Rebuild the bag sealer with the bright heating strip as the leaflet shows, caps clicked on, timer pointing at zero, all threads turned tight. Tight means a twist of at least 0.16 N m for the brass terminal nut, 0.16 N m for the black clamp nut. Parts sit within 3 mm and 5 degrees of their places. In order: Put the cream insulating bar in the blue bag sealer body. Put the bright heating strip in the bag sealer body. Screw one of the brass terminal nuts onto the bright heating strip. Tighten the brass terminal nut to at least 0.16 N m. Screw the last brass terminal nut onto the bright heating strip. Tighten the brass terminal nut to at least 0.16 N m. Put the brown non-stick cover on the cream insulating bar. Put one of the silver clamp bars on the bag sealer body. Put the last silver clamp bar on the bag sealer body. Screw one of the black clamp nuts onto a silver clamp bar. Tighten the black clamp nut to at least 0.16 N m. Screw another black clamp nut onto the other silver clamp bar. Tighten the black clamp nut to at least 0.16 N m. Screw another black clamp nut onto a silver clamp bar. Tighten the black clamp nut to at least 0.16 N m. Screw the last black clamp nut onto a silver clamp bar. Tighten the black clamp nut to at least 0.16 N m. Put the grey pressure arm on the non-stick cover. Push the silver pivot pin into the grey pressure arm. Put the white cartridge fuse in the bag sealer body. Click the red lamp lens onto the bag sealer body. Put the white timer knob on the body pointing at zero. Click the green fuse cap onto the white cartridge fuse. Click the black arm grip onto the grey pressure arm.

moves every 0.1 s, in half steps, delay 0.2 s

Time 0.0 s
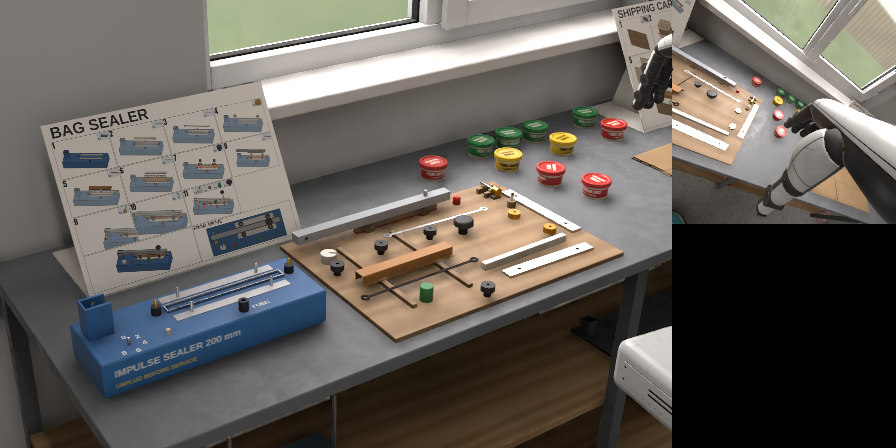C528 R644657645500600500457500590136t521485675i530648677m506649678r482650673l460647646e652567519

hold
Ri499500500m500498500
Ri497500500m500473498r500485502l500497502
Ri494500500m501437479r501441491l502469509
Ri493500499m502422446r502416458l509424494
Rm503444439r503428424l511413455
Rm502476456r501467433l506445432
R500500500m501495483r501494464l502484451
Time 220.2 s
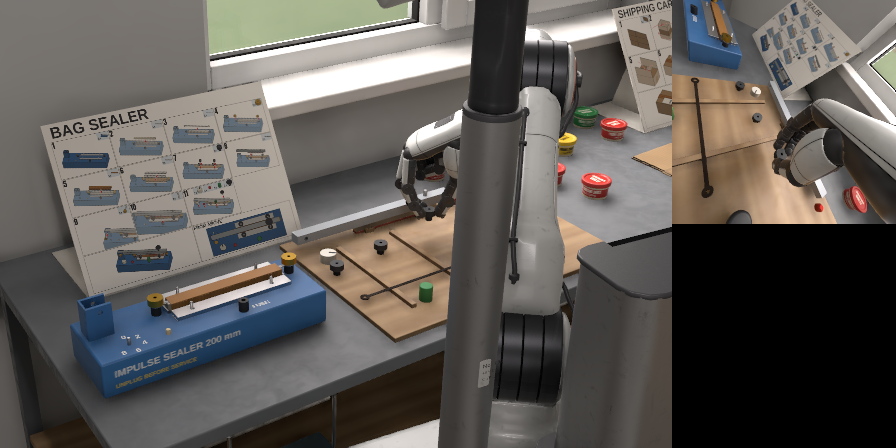C528 R538705651500600500401500515013t521549676i534583678m509583677r486561580l469559573e562609554

R442482455500464500500
R444484457498466500500
R442484455498474500500
R438484451498478500500
R435482449498474500500
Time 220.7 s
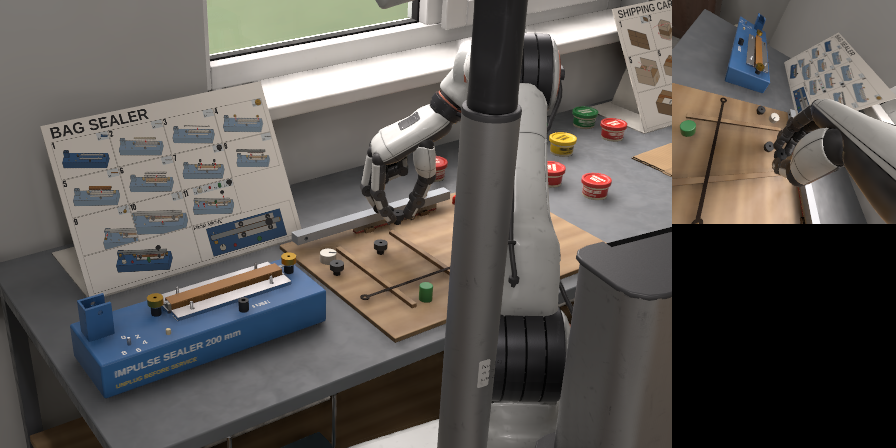C528 R524702640500600501401500488013t521549676i534583678m509582677r486561580l469559573e555606550

R440484453498466502500
R433484449496462502500
R429482445496464500500
R429482445498464500500
R431482445498462500500
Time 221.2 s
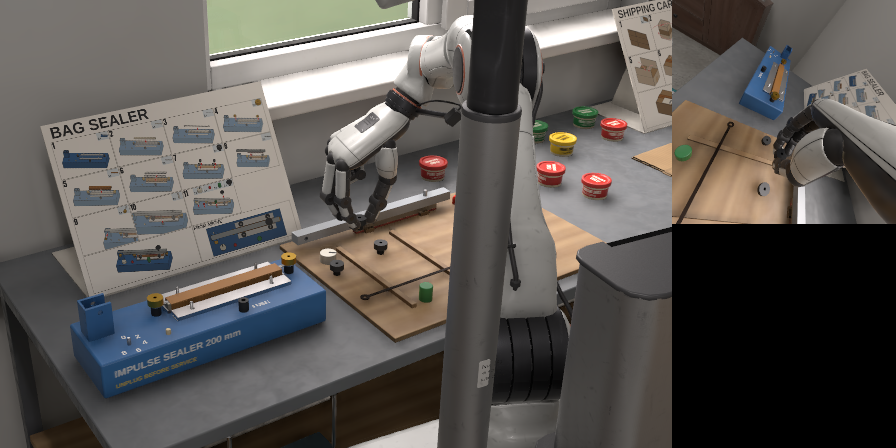C528 R504697625500600500411500455012t521549676i534583678m509582677r486561580l469559573e547604547

R433484449498462500500
R433484449498462500500
R436486451498466500500
R438486453498470502500
R436488451498470502500t503513496i498491497m500497499
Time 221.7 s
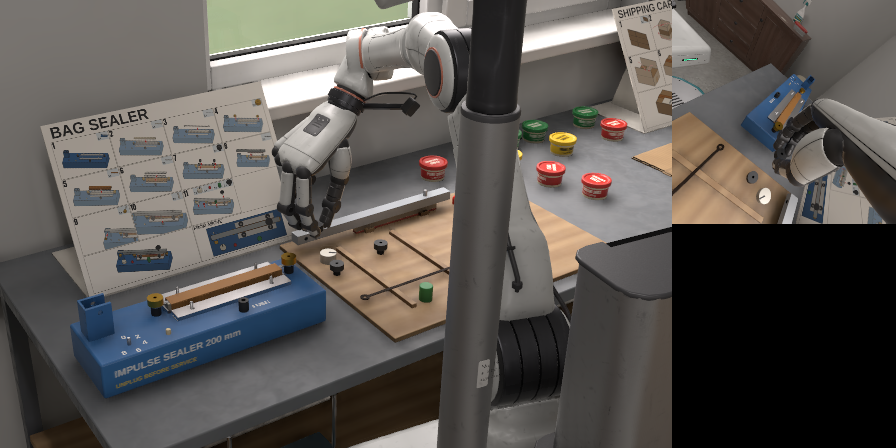C528 R486693612500600501431501428012t521549676i534583678m509581676r486561580l469559573e539604544

R433492447498466500500
R433496447498464500500
R442504455498466500500
R456516466498476500500
R475524479498488500500
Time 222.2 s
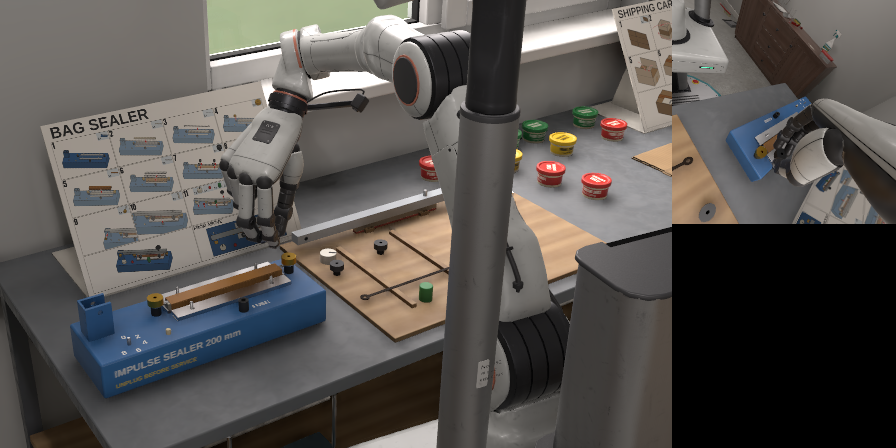C528 R470692600500600500454500411012t522549676i534583678m509582677r486561580l469559573e529606543

R492516490
hold
hold
hold
hold
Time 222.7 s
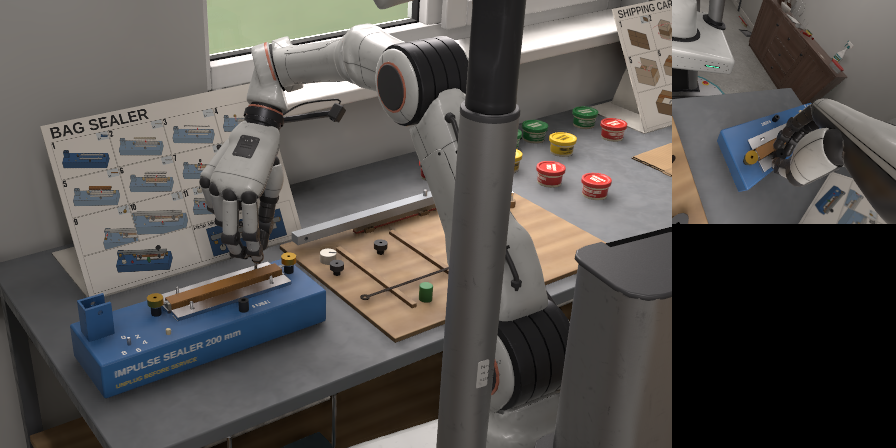C528 R466696597500600500459500409013t522549676i534583678m509583677r486561580l469559573e526607544

hold
R504498500
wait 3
R500502500
R500504500
R500502498
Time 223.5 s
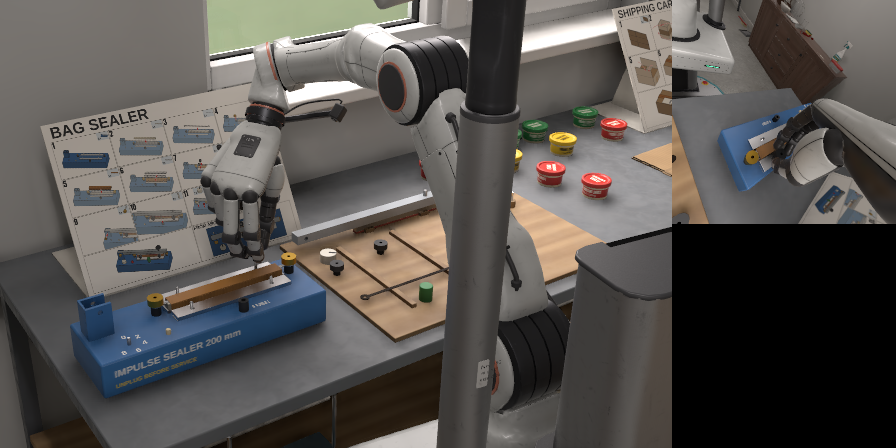C528 R466696597500600500459500409013t522549676i534583678m509583677r486561580l469559573e526607544

R500500498
R502502498
R502504500t501513496
R502504500
R502504500
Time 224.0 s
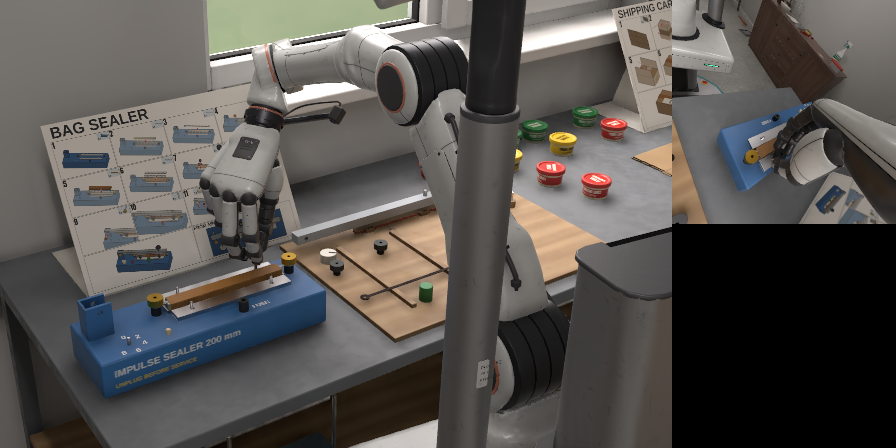C528 R466697597500600499459500409013t522549676i534583678m509583677r486561580l469559573e526607544

R502504498
hold
R502498498
hold
hold
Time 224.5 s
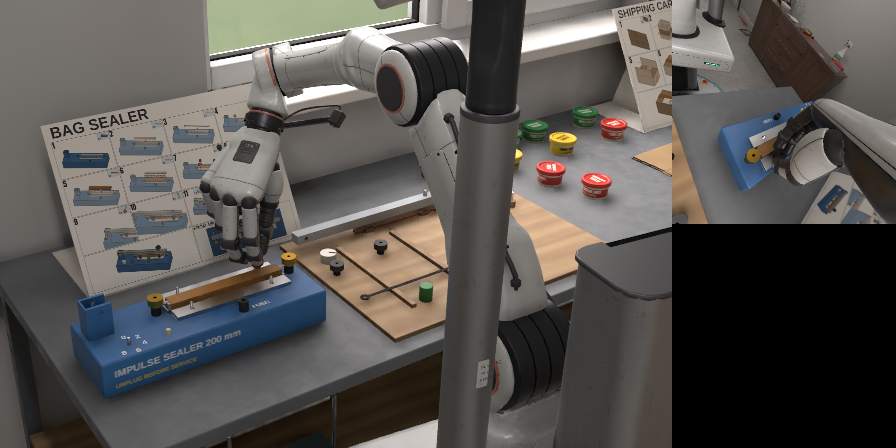C528 R466699597500600500459500409013t522549676i534583678m509583677r486561580l469559573e526608544

R504500500
Rt500509498i498493498m500496499
Rt500503499i499498499m500499499
Rt500499500i500501500m500501500
Rt500499500i500501500
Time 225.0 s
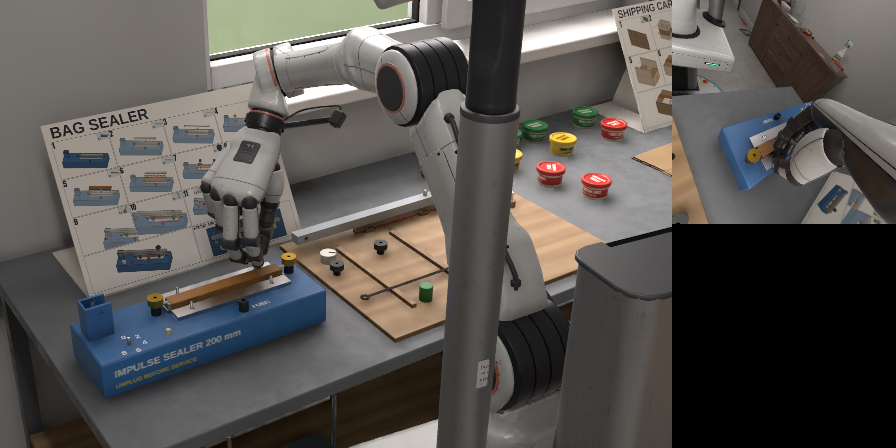C528 R466699597500600499459499409014t522548676i534584678m509583677r486561580l469559573e526608544

Rt500498500i500502500m500502500
Rt500498500i500502500m500503500
Rt500497500i500503500m500504500
Rt500498500
Rt500500499i500502500m500502500r500499501l500499501
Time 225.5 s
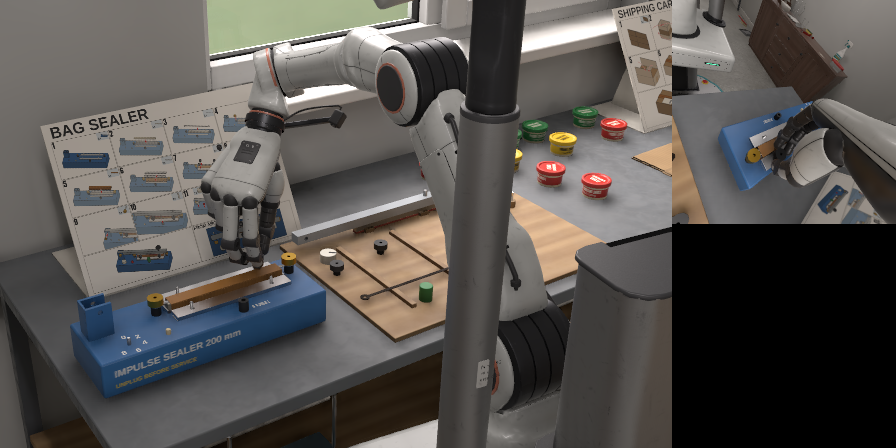C528 R466699597500600500459500409020t522545676i535587678m509586677r486561580l469559573e526608544

Rt500501500r500497504l501497504
Rt499502501i499497500m500498501r500496514l501496512
Rt499502501i499495500m500496501
Rt500504500i499495500m500496500
Rt500505500i500499500m500494500
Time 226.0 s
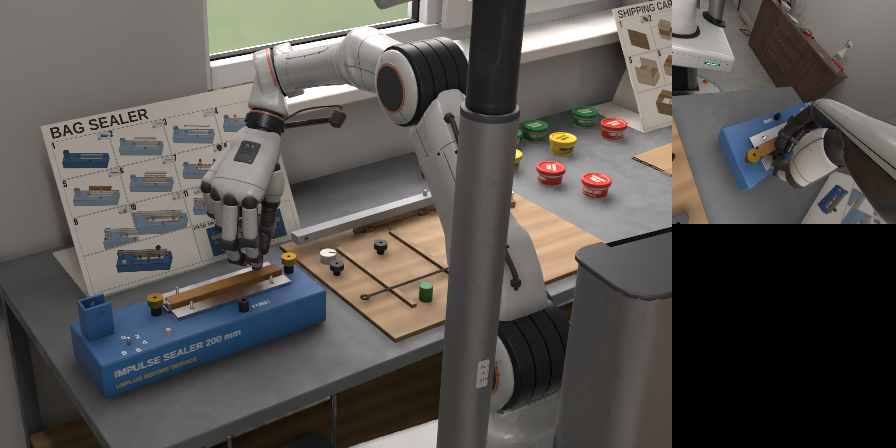C528 R466699597500600500459500409020t521546677i534587678m509587678r486557591l470555583e526608544

Rt500505500m500499500
Rt500503499i500497499m500498499
Rt501508497i499493498m500496497r500501496l501501497
Rt501509497i499492498m500494497r500500496l501501496
R502498500500506500500t501510497m500494497r500500496
R502498500500542500500r500500496l501501496
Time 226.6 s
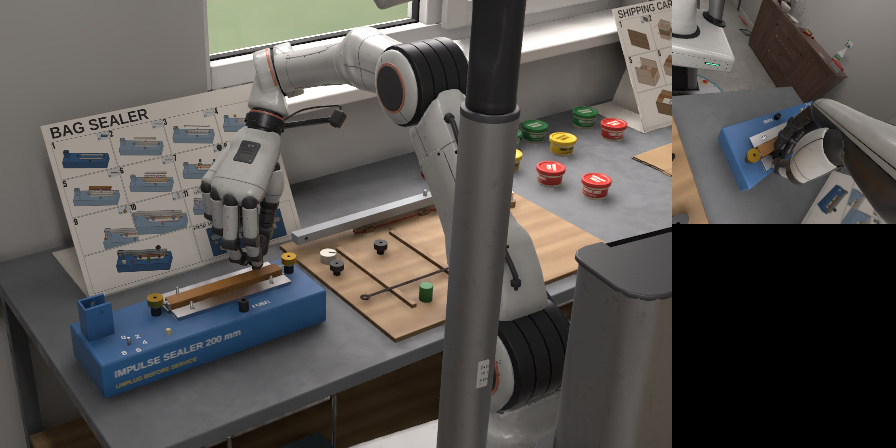C528 R466699597500600499459500409015t521549676i534585678m509585678r486558592l470556583e526608544

R504498498500580500500r500500496
R504498498502598502500t501512497i498493498m499494498r500501496l501501497
R504498498502602502500t502513496i498492498r500501496l500501497
R504498498502602502500t502514496m499493498r500501496l500501497
R504498496504600502500r500501496l500501497
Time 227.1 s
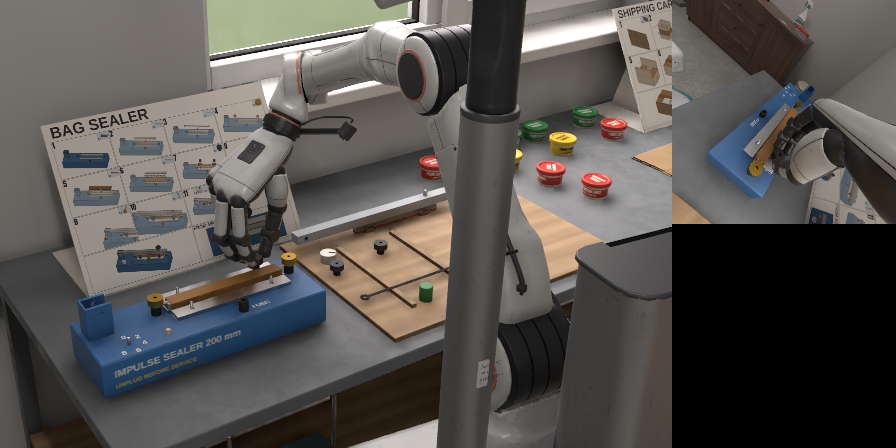C528 R466699597501600499415501447014t521549676i534584678m509584677r486558586l470557578e536597532

R504498496504592502500i498492497m500494498r499501496l500501497
R504498496504578502500
R502498496504568502500t502514496r499502498l500501498
R502498498504558502500
R502500498504548500500
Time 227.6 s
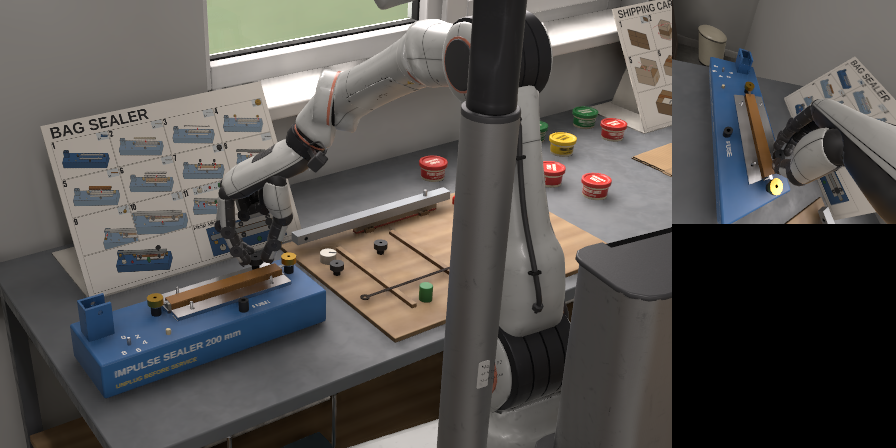C528 R466699597500600498406501533013t521549676i534583678m509583678r486559580l469559573e545589512

R502500498504542500500
R502500498504538500500
R502500498502536498500
R502500498502532498500
R502500498502530500500
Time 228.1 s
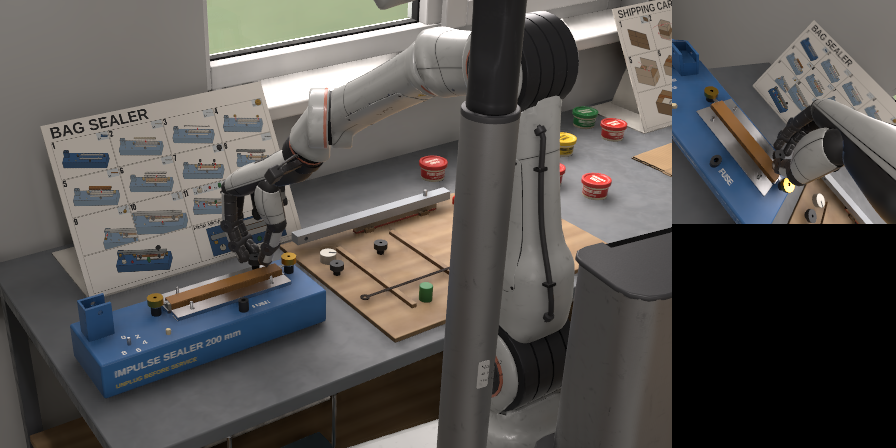C528 R466699596500600499427501568013t521549676i534584678m509583678r485560580l469559572e549588504

R502500498500530500500
R502500498500532498500
R502500498500534498500
R500500498500538498500
R500500498500542498500
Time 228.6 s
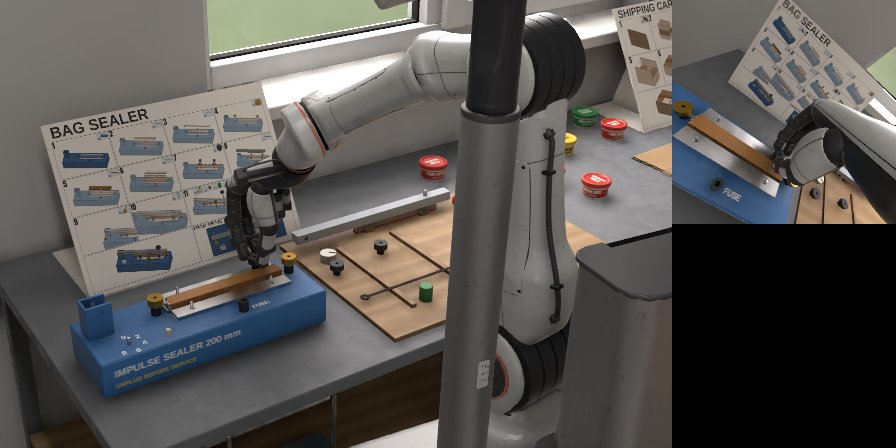C528 R467699597500600499447501585013t521549676i534584678m509583678r485560580l469559572e549588502

R502500498502548498500
R502500498502560498500
R500500500500568498500
R500500500500578498500
R500500500500590498500
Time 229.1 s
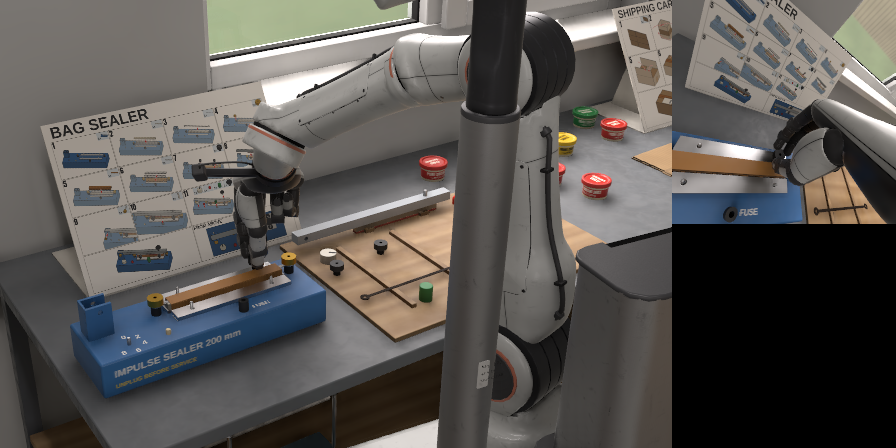C528 R466699597500600500498500600013t521549676i534584678m509583678r485560580l469559572e544589505

R500500500500596498500
R500500500498600498500
R500500502498600496500
R500500502498604496500
R500500502496604498500
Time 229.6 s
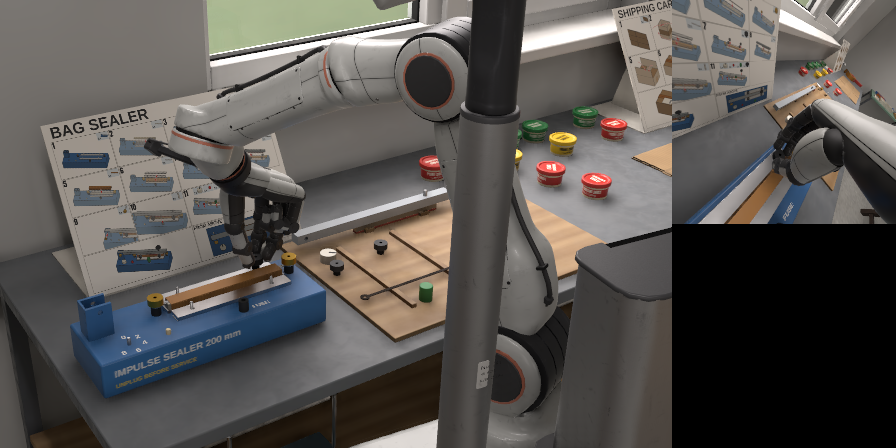C528 R466699597499600501578500563013t521549676i534583678m509583678r485560580l469559572e523596517

R500500502496606500500
R502500502496606500500
R502500502498606500500
R502500502498604500500
R502500502496602502500
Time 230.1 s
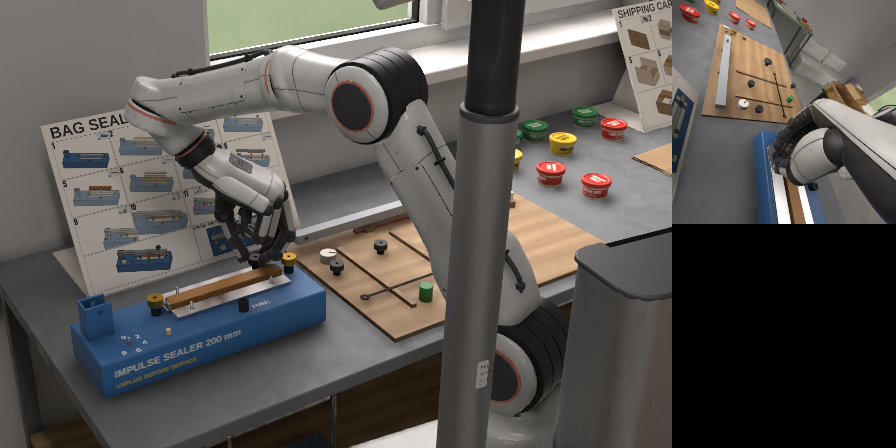C528 R466699597501600501598500479013t520549676i534583678m509583678r485560580l469559572e508612536

R502500502496602504500
R504500500498598504500
R504500500498592504500t504514496m500493497r500501499
R504498500498588504500t504513496i499493498m500494497
R502498500498562504500t502506498i499497499m500497499
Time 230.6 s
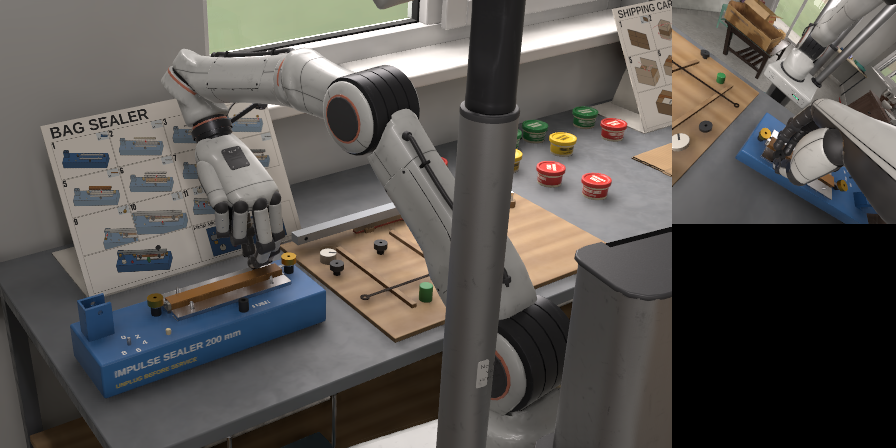C528 R466699597502600501541500409013t520549676i534583678m509584678r485560580l469559572e513617548

R502498500498528504500t499500500i500501500m500501500r500499500
Rt499499500m500501500
Rt500498500i500502500m500502500
Rt500498500i500502500m500502500
Rt500496500i500504500m500504500
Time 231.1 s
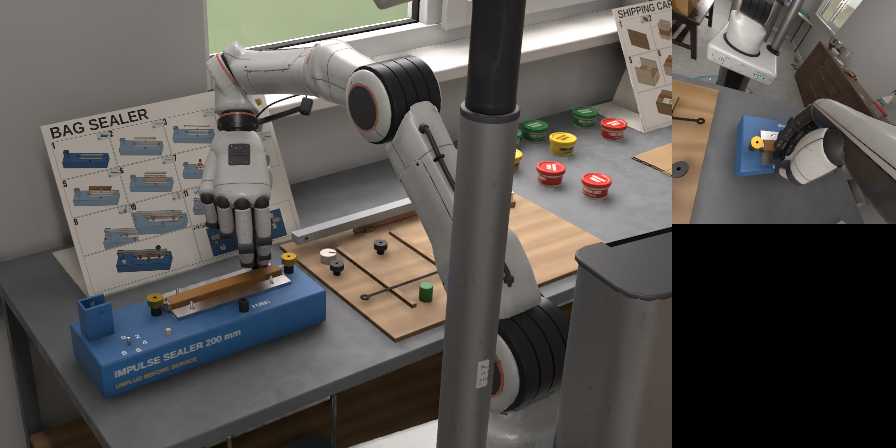C528 R466699597501600499505499400016t520548676i534585678m509585678r486560579l469559572e517615548

Rt501497500i500504500m500505500r500497504l501498505
Rm500503500r500498509l500498505
Rr500499507l501497509
Rr500500504l500499505
Rr500500503l500500504
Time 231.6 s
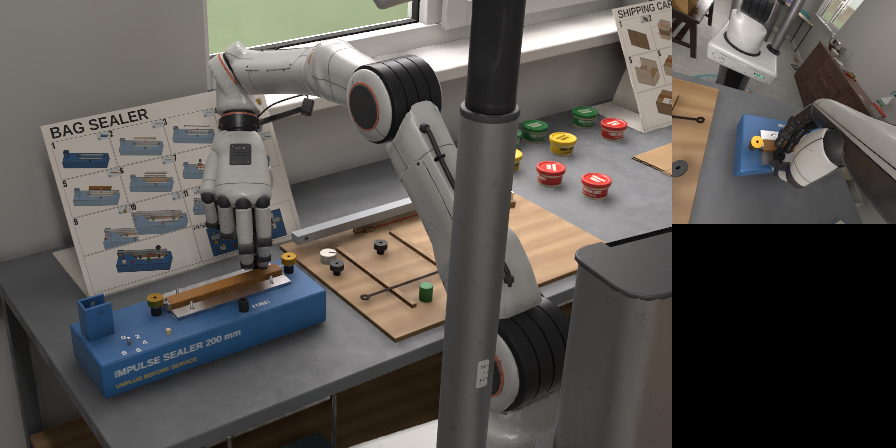C528 R466699597500600499506499400025t521544676i534590678m509590678r486557586l469557577e517615548

Rr500500503l501500502
Rr500500503l501500502
Rr500500503l501500502
R502498500500498500500r500500503l500500502
R502498500500474502500l500499502
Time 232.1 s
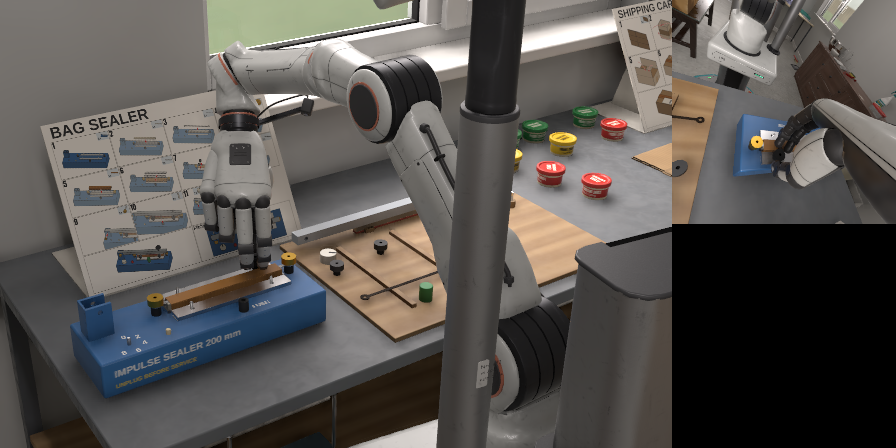C528 R466699597500600499506499400025t521544676i534590678m509590678r486557591l470556583e517615548

R502498498500440502500r500500502
R500498498500420500500
R498498496502410498500l501500500
R498498496502404498500
R500498496502398496500
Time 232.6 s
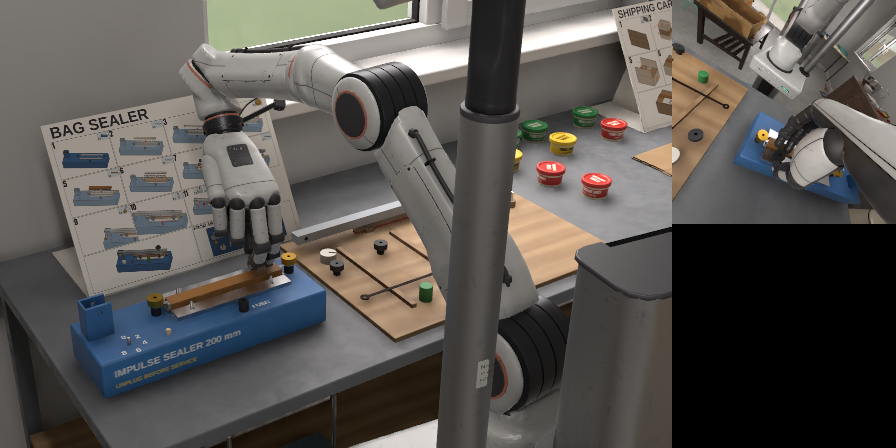C528 R466699598498600499556500417025t521544676i534590678m509590678r486557594l469555585e511617546

R500498498502396496500
R500498496502394498500
R502498496502394498500
R504496496502396498500
R502496498502394498500
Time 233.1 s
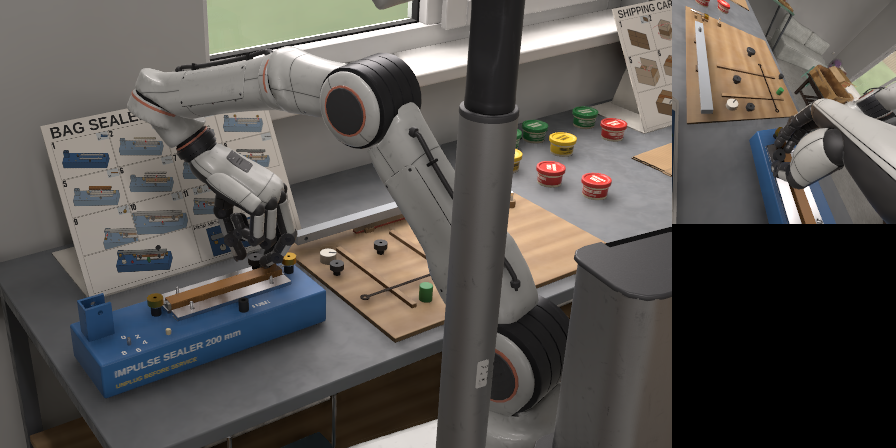C528 R466699597500600499599500511025t521544676i534590678m509590678r486557594l470555585e511607530

R502496498502396500500
R502496496502396502500
R504496496502398502500
R504496496502402502500
R504496496502402502500
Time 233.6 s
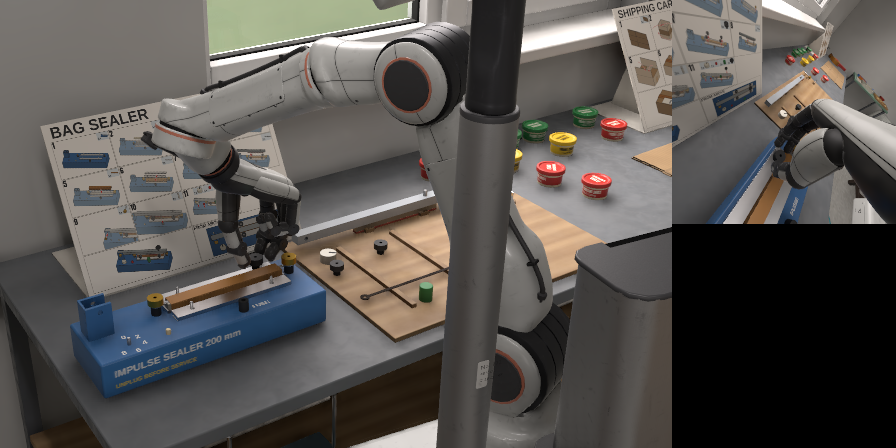C528 R466699597501600499556500583025t521544676i534590678m509590678r486557594l470555585e529593514

R504496496502408502500
R504496496500420504500
R504498498500430504500
R504496500500440504500
R504496500500450504500
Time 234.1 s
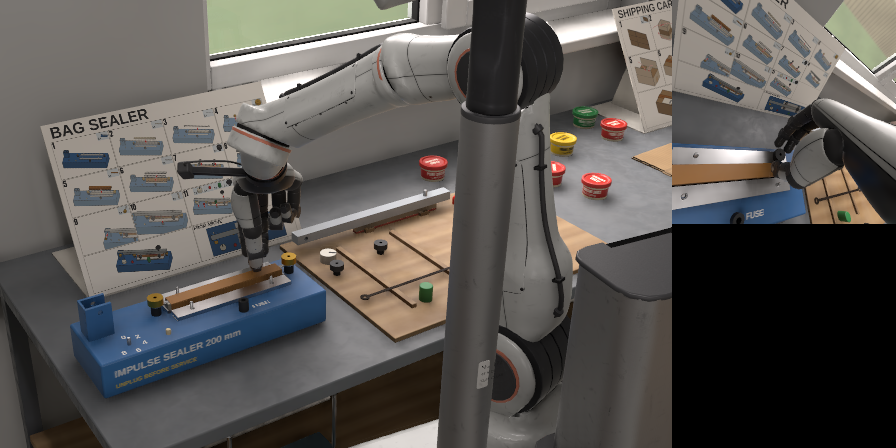C528 R466699596502600499473502596025t521544676i534590678m509590678r486557594l470555585e546588504

R502496502502458504500
R502496502502464504500
R502498500500468504500
R502498500498468502500
R504498502498468502500
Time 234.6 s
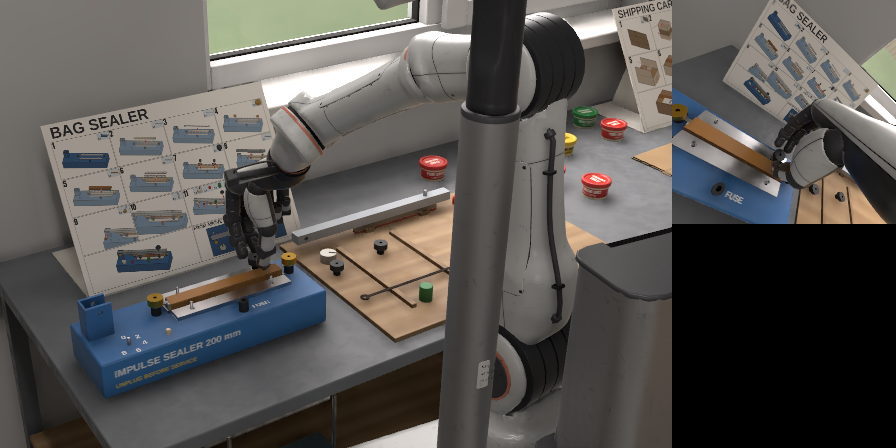C528 R467699596501600500440501580025t521544676i534590678m509590678r486557594l470555585e549588502

R502498502500468502500
R502498500500468502500
R502498500498466502500
R502498500498462502500
R500498502498456502500
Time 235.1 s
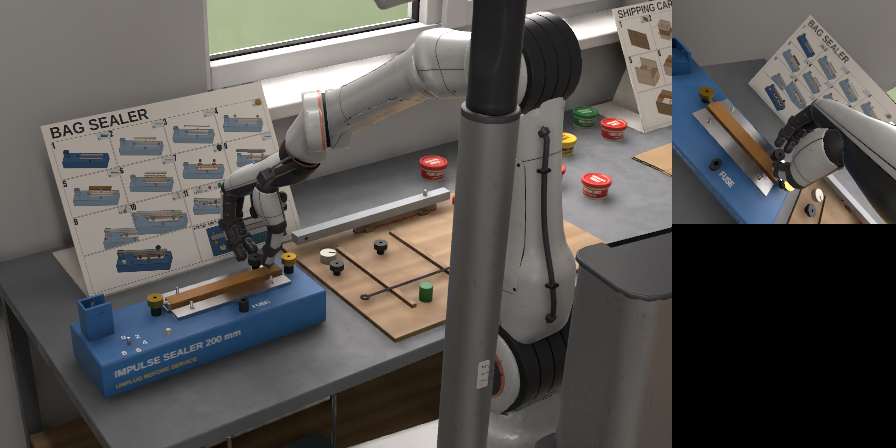C528 R467699596501600500417501556025t521544676i534590678m509590678r486557594l470555585e548588505

R500498502498452502500
R502498502498442502500
R502498502498432502500
R502500502498422502500
R500500502498410500500
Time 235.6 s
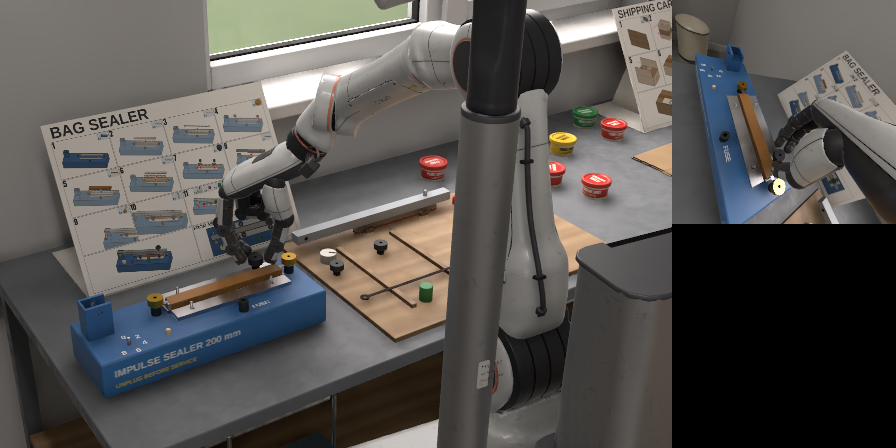C528 R466698597500600501400500504025t521544676i534590678m509590678r486557594l470555585e544590515

R500500502496404500500
R502502502496400500500
R502504502496398498500t500504500i500494500m500495500
R500502500496400496500
R498500500496420496500t500504500i500494500m500495500
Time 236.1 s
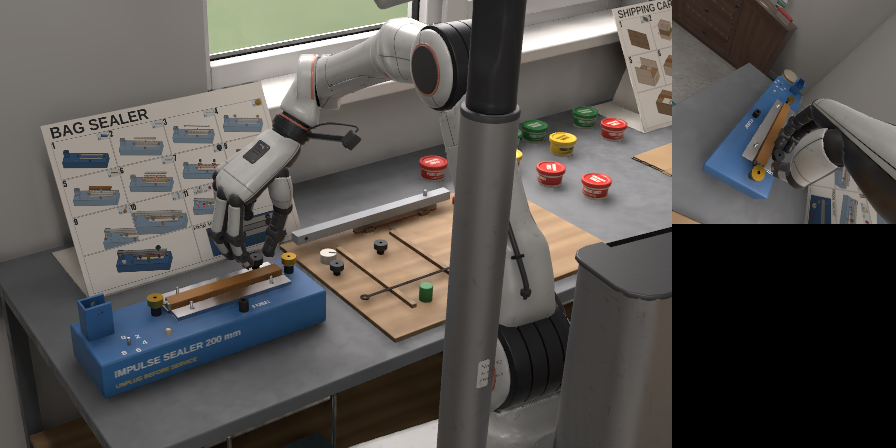C528 R466699597499600501436500423021t521545676i534587678m509588678r486557594l470555585e533601537

R500500500496458496500t500504501i499496500m500494500
R502500500t500501499i499497499m500499499
Rt501507498i499495498m500498498r500500497l500500498
Rt501512496i499492497m500495497r500500496l501500496
R504500500500520500500r500500496
